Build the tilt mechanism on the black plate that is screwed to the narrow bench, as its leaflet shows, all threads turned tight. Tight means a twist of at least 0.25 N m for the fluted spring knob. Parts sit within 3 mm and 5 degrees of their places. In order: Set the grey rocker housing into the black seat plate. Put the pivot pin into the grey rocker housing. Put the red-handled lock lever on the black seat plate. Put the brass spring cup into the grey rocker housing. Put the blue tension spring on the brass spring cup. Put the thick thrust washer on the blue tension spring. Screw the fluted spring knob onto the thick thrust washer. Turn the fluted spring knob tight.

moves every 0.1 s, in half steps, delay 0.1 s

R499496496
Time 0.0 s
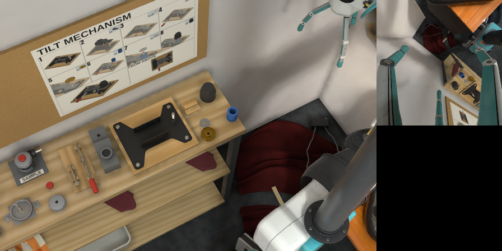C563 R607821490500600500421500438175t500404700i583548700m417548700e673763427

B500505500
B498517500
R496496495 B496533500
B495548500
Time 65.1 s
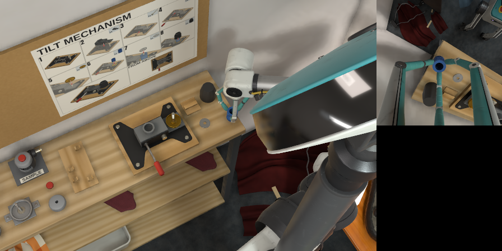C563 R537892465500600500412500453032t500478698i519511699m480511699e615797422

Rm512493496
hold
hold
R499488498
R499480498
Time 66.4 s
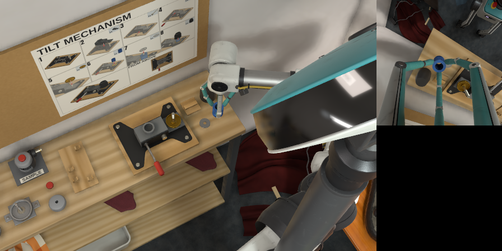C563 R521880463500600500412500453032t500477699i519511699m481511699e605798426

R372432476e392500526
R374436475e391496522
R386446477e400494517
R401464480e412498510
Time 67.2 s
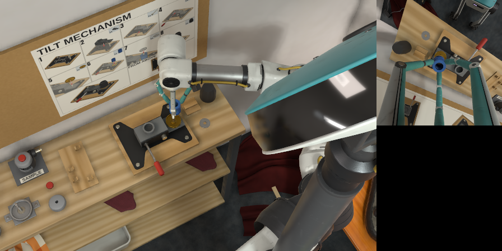C563 R487867458500600500412500453032t500477699i519511699m481511699e574799432

Ri488491496
hold
hold
hold
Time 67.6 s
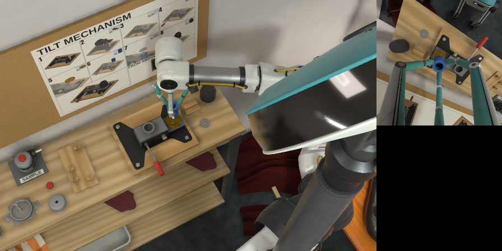C563 R486868457500600500412500453032t500477699i519511699m481511699e574800432

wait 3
R501510497
R501526496
R501546496
R499558496
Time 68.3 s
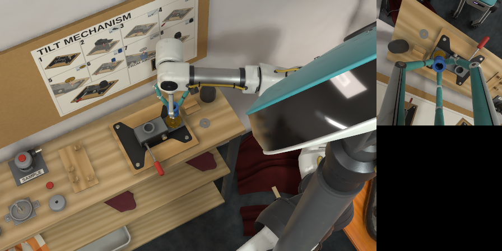C563 R486871457500600500412500453032t500477699i519511699m481511699e574801431

R499558498
R501552497
R501538496
R501526497
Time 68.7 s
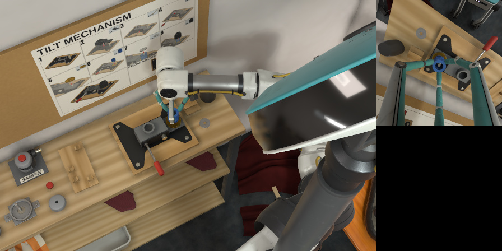C563 R486880457500600500412500453032t500477699i519511699m481511699e574804430

R499518496
R499514496
R499508496
hold
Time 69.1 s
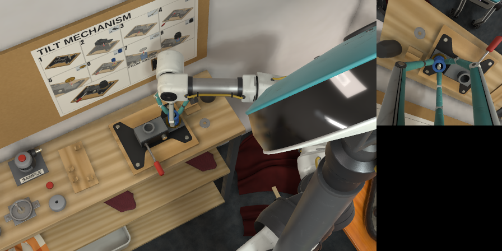C563 R486884457500600500412500453032t500477699i519511699m481511699e574806429

hold
R499500498t500507499i491494497m509495498
Rt500502499i497498499m503498499
Rt500499500i501500500m499500500
R501498497t500499500i501501500m499501500
Rt500498500i501501500m498501500
Rt500498500i502501500m498501500
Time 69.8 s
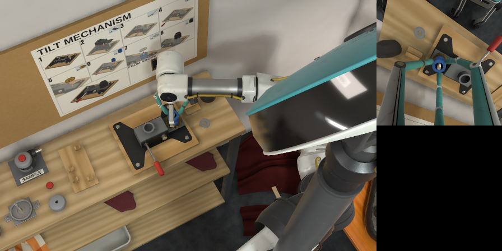C563 R486884457500600500412500453036t500475699i521511699m479512699e573806429

Rt500496500i505503500m496502500
Rt500496500m496502500
Rm497502500
Ri501501500
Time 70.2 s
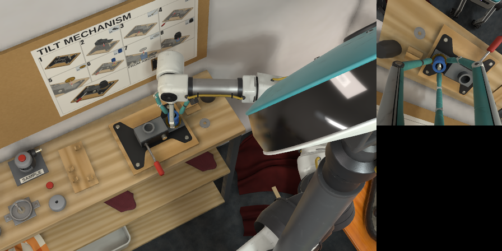C563 R486884457500600500412500453046t500471699i526514699m475514699e574806429

Rm499501500
hold
R499494496
R499480498
R503462497
R515444499500496500500
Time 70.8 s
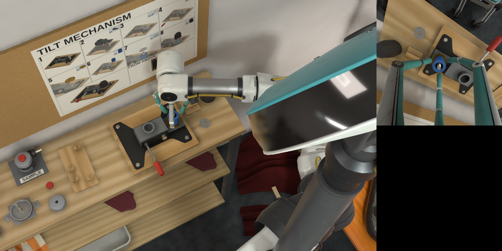C563 R486883457500600500412500453047t500470699i526515699m474515699e574806429

R532438499500492500500t500501500i498499500m501499500
R556456503500484500500t500503500i495498499m504497500
R580482505500478500500t500501500i499499500m501499500
R600518506500472500500t500502500i496498500m503498500
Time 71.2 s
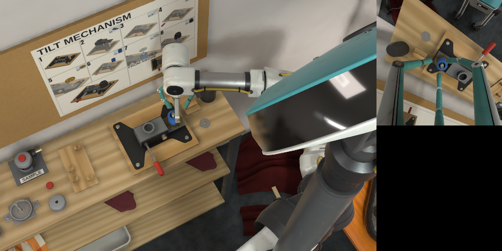C563 R493875458500600501415500447042t500472699i523513699m476513699e582802430

R611546507500470500500t500499501i501501501m499501501e600488487
R600568506499472498500
R580578505500478500500i502501500
R549576501500486500500
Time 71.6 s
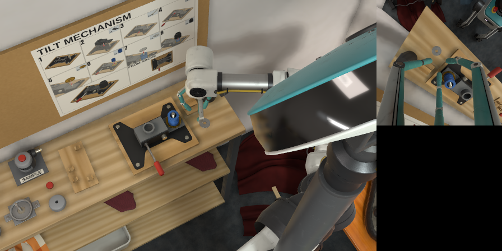C563 R508882459500600500424500436043t500471700i524514700m476514700e593801429

R525562499500492500500
R510540498
hold
hold
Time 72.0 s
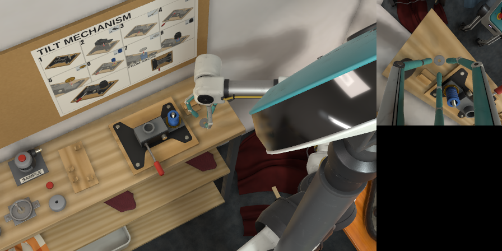C563 R513892460500600500427500432044t500471700i524514699m476514700e598804427

hold
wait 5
R499508496
R501518496
R501530496
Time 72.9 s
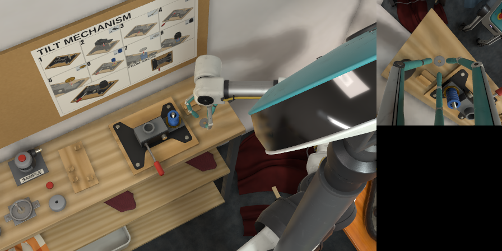C563 R513893460500600500427500432044t500471700i524514699m476514700e597804427

R499532496
R499530496
R499524496
hold
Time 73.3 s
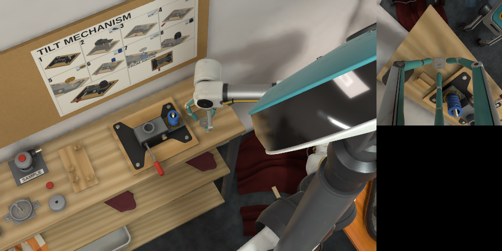C563 R513898460500600500427500432044t500471700i524514699m476514700e597806426

hold
hold
Rt500504500i498499500m503498500
R501498497t500509500i493496500m508495500
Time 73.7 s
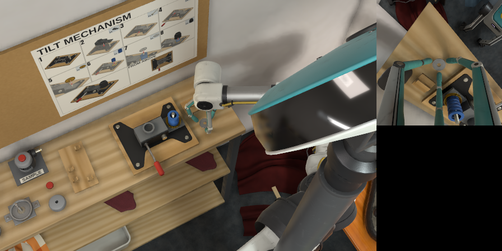C563 R513900460500600500427500432044t500471700i524514699m476514700e596807426

Rt500502499i498499499m502499499
Rt500506498i492496498m508495498
Rt500508498i490494498m510494497
Rt500510498i490494498m511494497
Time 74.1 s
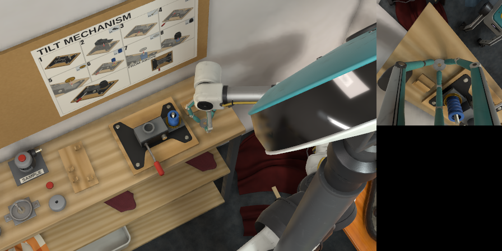C563 R513900460500600500427500432025t500481698i516509698m484509698e596807426

Rt500505499
Rt500505499i492496498
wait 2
R499492498
R499484498
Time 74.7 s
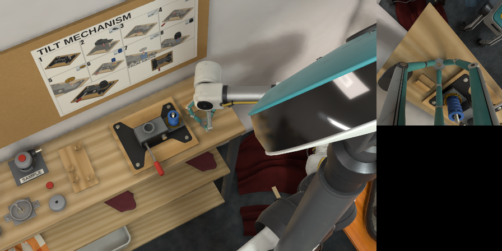C563 R513900460500600500427500432024t500482699i516509699m484509699e596807426

R499470496
R495456498
R486434497
R475418496
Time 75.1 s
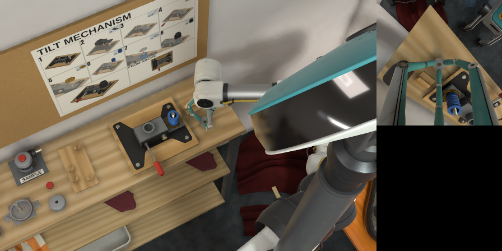C563 R512894460500600500427500432024t500482699i516509699m484509699e597805426

R451406494
R429402492
R407410489
R396424489
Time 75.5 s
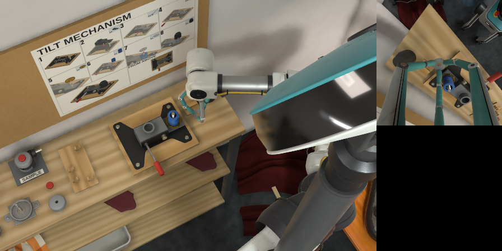C563 R505881459499600500427500432024t500482699i516509699m484509699e593802428

R400446487
R414468491
R440492492e444496505
R462512495e466502500
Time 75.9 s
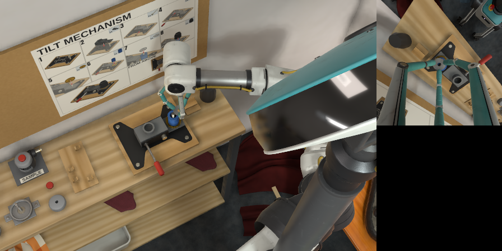C563 R489873458500600500427500432024t500482699i516509699m484509699e579801431

R482514496
R492510496
hold
hold
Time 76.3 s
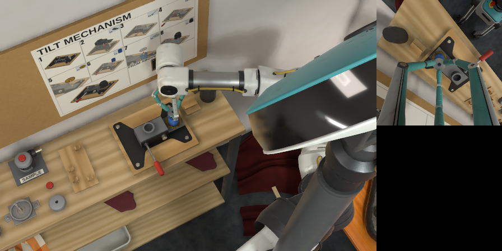C563 R486875457500600500427500432024t500482699i516509699m484509699e574801431

hold
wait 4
R499504498
R499510498
R499514498
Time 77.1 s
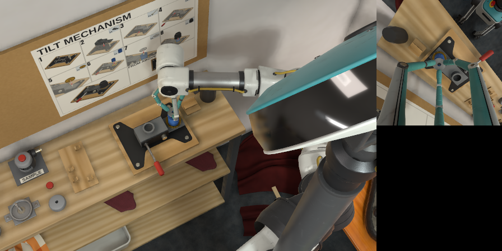C563 R486876457500600500427500432024t500482699i516509699m484509699e574802431

R499516496
R499516496
R499518496
hold
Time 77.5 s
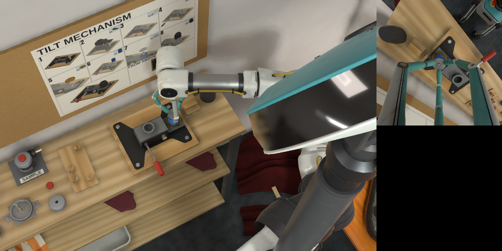C563 R486879457500600500427500432024t500482699i516509699m484509699e574803430

hold
hold
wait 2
Rt500502499i496498498m504498498
Rt500495500i503501500m497502500
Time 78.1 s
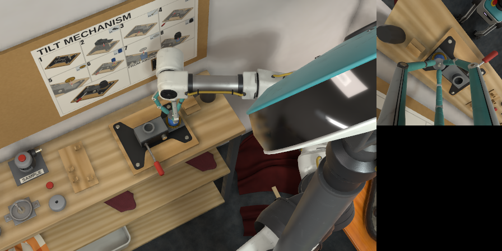C563 R486880457500600500427500432024t500482699i516509699m484509699e574803430

Rt500491501i507504501m493505501
Rt500491501i508505501m492505501
Ri505503501m494503501
Ri502501500
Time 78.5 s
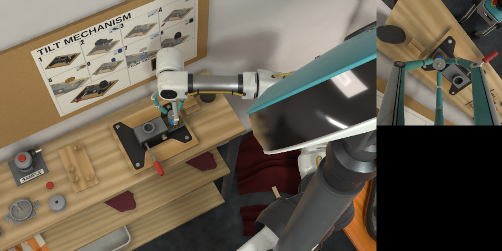C563 R486880457500600500427500432040t500473699i523513699m478513699e574803430

hold
R501496497
R504482501
R509468507500498500500
R525460523500496500500
R545466541500494500500t500497500i503502500m497502500
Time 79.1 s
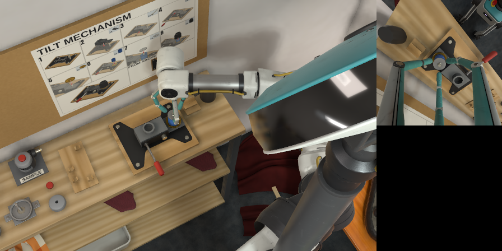C563 R487878458500600500427500432042t500472699i524514699m476513699e575802431

R567480563500492500500t500491500i508505500m492505500
R582496581500490500500t500488500i511506500m489506500
R593508592500488500500m492505500
R597514593500488500500
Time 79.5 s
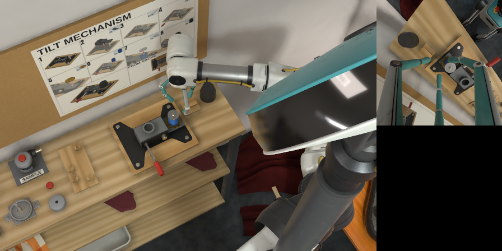C563 R495875467500600500430500429059t500464699i531518700m469518699e581799431

R594514589500488500500
R584516580502490499500
R565520562502492499500
R544524539
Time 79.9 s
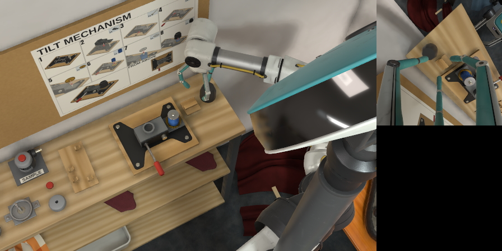C563 R510878482500600499435499424068t500460699i535520699m465520699e587798431

R524518519
R511510507
hold
hold
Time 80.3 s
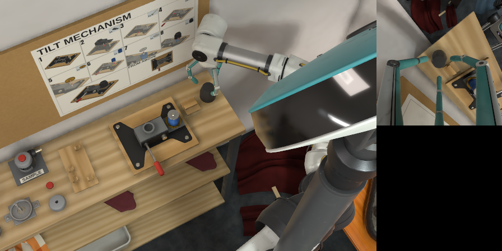C563 R516881487500600500436500423068t500460699i535520699m465520699e589798431

hold
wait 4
R499510498
R499522496500498500500e494504500
R501538496
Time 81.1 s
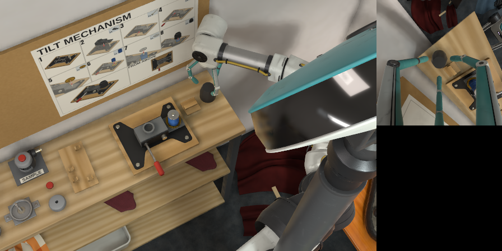C563 R516882488500600500436500423068t500460699i535520699m465520699e588799431

R499546496
R501548496
R499546496
R499538498
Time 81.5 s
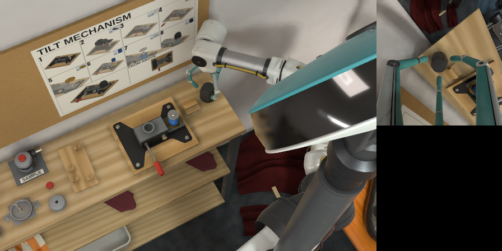C563 R516889487500600500437500422068t500460699i535520699m465520699e587800430

R499528498
R501516497
hold
hold
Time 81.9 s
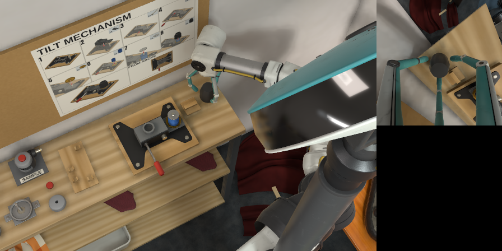C563 R516895487500600500437500422068t500460699i535520699m465520699e586803430

Rt500502500i497499500m502499500
Rt500508500i493496500m507496500
Rt500512500i490494500m510494500
Rt500506500i495497500m505497500
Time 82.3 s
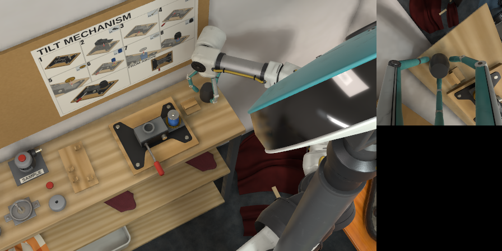C563 R516895487500600500437500422055t500466699i530517700m471517700e586803430

Rt500503499i494496498m505497498
Rt500509497i487492496m513493496
Rt500514496i480489494m519489494
Ri481490495
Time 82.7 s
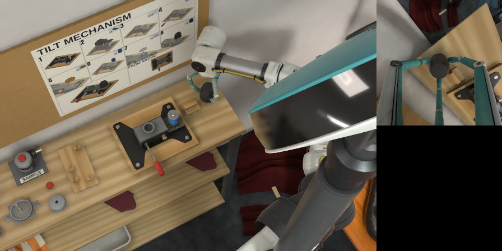C563 R516895487500600500437500422052t500468699i529516699m472517699e586803430

hold
Ri482489495
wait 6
R499488496
R499480496
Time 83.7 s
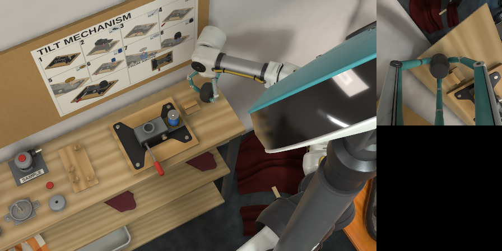C563 R516895487500600500437500422052t500468698i528516699m472517699e586803430

R499466496
R497454492
R488436483
R472424470
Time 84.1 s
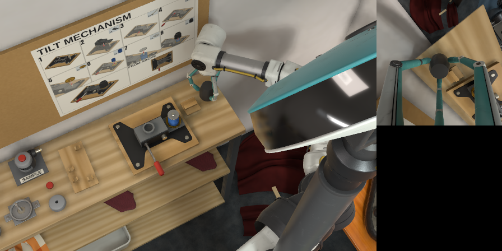C563 R516891487500600500437500422052t500468698i528516699m472517699e587801430

R450420450
R433422431
R419430417e474486509
R414438410
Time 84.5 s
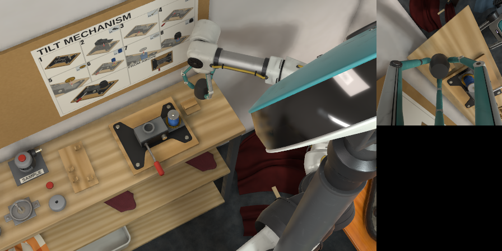C563 R508878479500600500437500423052t500468698i528516699m472517699e586798431

R412444408
R415448412i481490495m517489496
R422460420
R435474432
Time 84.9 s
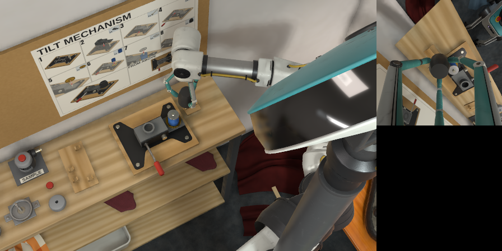C563 R495870467500600500437500422052t500468698i528516699m472517699e581797432

R455498450
R471514468
R486518484
hold
